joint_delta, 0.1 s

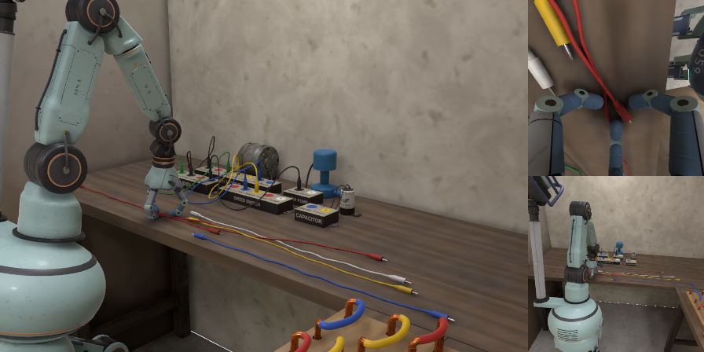R joints 10 3 142 16 28 -162, 253 -23 2, -4 10 -99, -75 66 10, 40, tips 0 -28 132, 24 14 133, -24 14 132. Torso joints 134. Base. Camera -760 -1315 560, 72 64 -26, 66 -75 -1

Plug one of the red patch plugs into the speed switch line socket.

R499508502504488499501t500500500i500500499m500500500 B500500500
